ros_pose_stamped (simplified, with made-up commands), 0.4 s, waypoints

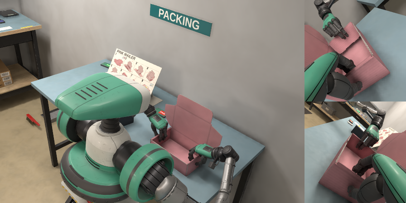R 457 -122 910, 1 32 -95, -2 95 32, 19, tips 15 31 123, 24 65 125, 6 65 125, -10 41 63, -21 39 57. L 459 120 898, 7 -18 -98, 0 98 -18, 4, tips 16 -38 123, 24 -56 125, 6 -56 124, -10 -44 56, -22 -42 51. Base. Camera -465 -665 1911, 62 57 -54, 71 -70 6
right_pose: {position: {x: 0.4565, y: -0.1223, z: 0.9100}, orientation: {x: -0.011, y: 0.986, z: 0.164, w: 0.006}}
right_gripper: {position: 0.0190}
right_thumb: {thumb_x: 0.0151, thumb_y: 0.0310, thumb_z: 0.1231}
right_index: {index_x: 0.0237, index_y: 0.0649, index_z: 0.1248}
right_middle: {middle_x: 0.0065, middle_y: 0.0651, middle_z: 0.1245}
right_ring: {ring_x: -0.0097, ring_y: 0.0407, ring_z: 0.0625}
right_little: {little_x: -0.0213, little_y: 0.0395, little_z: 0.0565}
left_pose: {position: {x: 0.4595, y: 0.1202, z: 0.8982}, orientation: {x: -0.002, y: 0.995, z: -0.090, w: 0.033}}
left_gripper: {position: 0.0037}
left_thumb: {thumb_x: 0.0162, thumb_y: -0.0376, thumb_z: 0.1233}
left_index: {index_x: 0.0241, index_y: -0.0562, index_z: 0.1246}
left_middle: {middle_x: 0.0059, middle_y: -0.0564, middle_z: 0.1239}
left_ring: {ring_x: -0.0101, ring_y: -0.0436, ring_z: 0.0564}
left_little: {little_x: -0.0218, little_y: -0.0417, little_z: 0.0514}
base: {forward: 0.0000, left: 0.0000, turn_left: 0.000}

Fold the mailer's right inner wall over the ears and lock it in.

right_pose: {position: {x: 0.4580, y: -0.1266, z: 0.9000}, orientation: {x: -0.011, y: 0.982, z: 0.188, w: 0.004}}
right_gripper: {position: 0.0001}
right_thumb: {thumb_x: 0.0158, thumb_y: 0.0409, thumb_z: 0.1207}
right_index: {index_x: 0.0223, index_y: 0.0564, index_z: 0.1229}
right_middle: {middle_x: 0.0056, middle_y: 0.0579, middle_z: 0.1225}
right_ring: {ring_x: -0.0097, ring_y: 0.0416, ring_z: 0.0611}
right_little: {little_x: -0.0212, little_y: 0.0395, little_z: 0.0557}
left_pose: {position: {x: 0.4580, y: 0.1193, z: 0.8867}, orientation: {x: 0.000, y: 0.996, z: -0.090, w: 0.019}}
left_gripper: {position: 0.0000}
left_thumb: {thumb_x: 0.0188, thumb_y: -0.0644, thumb_z: 0.1111}
left_index: {index_x: 0.0205, index_y: -0.0432, index_z: 0.1187}
left_middle: {middle_x: 0.0057, middle_y: -0.0453, middle_z: 0.1182}
left_ring: {ring_x: -0.0105, ring_y: -0.0433, ring_z: 0.0552}
left_little: {little_x: -0.0218, little_y: -0.0417, little_z: 0.0504}
